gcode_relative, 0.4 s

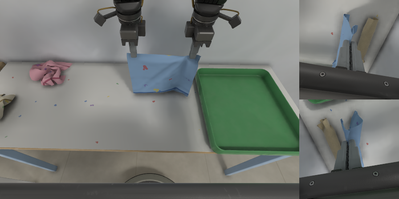R 557 -155 233, 5 0 -100, -100 2 -5, 2. L 561 58 235, 5 0 -100, 100 -2 5, 2. Base. Head 0 55. Camera 123 0 567, 57 0 -82, 0 -100 0

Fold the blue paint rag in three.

T1 G91 G1 X-26.5 Y0.4 Z-19.8 A0.1 B0.4 C0.0 S3.1
T2 G91 G1 X-26.7 Y0.9 Z-19.8 A0.0 B0.4 C0.0 S3.2
